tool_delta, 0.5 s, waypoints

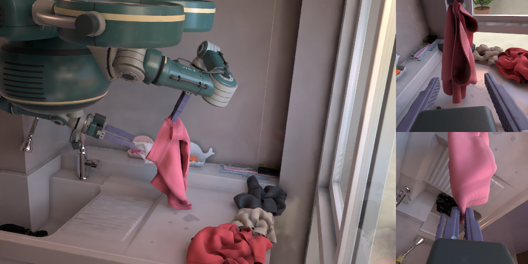R -52 400 1367, -42 91 -2, 25 9 -96, 7. L -186 485 1348, 92 37 12, 13 0 -99, 65. Camera 734, 2 31 95, 100 -6 0

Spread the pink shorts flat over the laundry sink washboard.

R500500500500500500493 L491499541500500500493
